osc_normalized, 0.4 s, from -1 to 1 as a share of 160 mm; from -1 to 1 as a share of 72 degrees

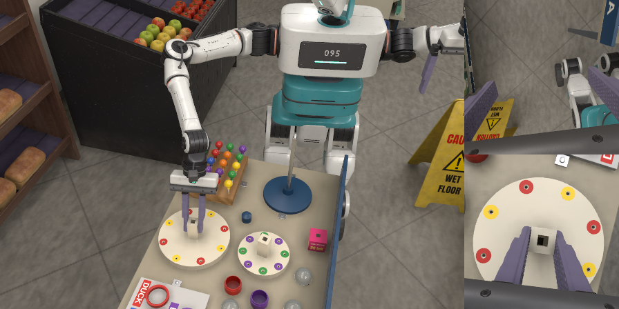R 624 -386 29, 40 -1 -91, -4 -100 0, 31. L 340 300 353, 0 0 -100, 0 -100 0, 128. Base. Camera 1371 -206 1027, -73 -7 -68, -9 100 0

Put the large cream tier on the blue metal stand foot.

[0.001, 0.001, 0.068, 0.000, 0.000, 0.000, 1.00, 0.000, 0.000, 0.000, 0.000, 0.000, 0.000, -1.00, 0.000, 0.000, 0.000]
